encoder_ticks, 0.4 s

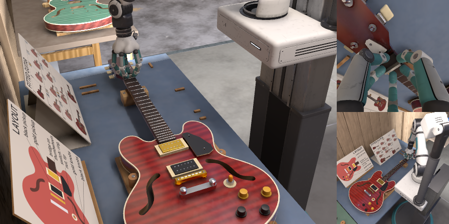R joints 46 51 103 11 32 -142, 420 -332 90, 0 14 -99, 4 99 14, 31, tips 0 -24 146, 23 -6 146, 14 19 147, -14 19 146, -24 -6 146. Torso joints 884. Base. Camera 742 967 802, -29 -78 -56, -93 37 -3
2566,2623,3221,2167,2414,429,31,0,-24,146,23,-6,146,14,19,147,-14,19,146,-24,-6,146,884,0,0,2048

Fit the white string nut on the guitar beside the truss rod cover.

2553,2576,3260,2117,2392,487,31,0,-24,146,22,-7,146,14,18,147,-14,19,147,-22,-7,146,884,0,0,2048
